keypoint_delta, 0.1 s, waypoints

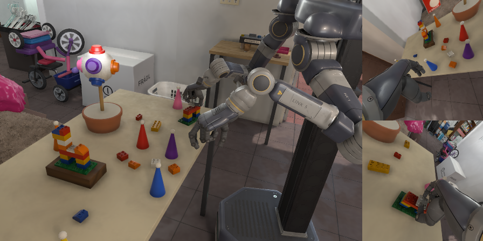R 86 595 1214, -1 100 0, -77 0 64, 16, tips 17 25 107, 18 67 108, 6 45 63, -10 42 56, -22 42 51. L 107 470 708, 0 100 0, 100 0 7, 56, tips 15 -11 124, 24 -82 125, 7 -82 126, -10 -40 66, -22 -39 60. Base. Camera 1422, 3 49 87, 100 -5 0

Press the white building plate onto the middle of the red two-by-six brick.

R499504500489501510512501491t500502499i500496498m500500500r500499501l500500500 L500500500496500499505500501t500500500i500500500m500500500r500500500l500500500 B500500500
